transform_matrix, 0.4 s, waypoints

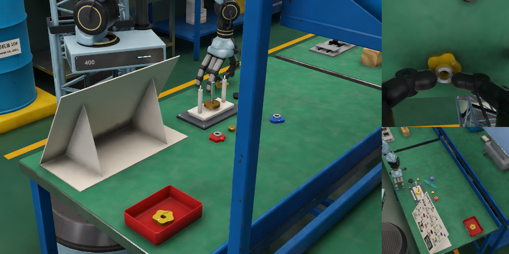R 240 439 877, 0 -2 -100, 37 -93 2, 18, tips 0 -23 158, 30 95 176, 0 18 160, -30 94 176. Base. Camera 1905 -309 1640, -83 31 -47, 34 94 2
matrix: 0.930 0.368 0.001 0.240 0.368 -0.929 -0.024 0.439 -0.008 0.023 -1.000 0.877; gripper: 0.018; thumb: 0.000 -0.023 0.158; index: 0.030 0.095 0.176; middle: 0.000 0.018 0.160; ring: -0.030 0.094 0.176
base: 0.000 0.000 0.000

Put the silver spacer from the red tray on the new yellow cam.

matrix: 0.930 0.368 0.004 0.241 0.368 -0.930 -0.021 0.439 -0.004 0.021 -1.000 0.870; gripper: 0.003; thumb: 0.000 -0.016 0.155; middle: 0.000 0.007 0.155
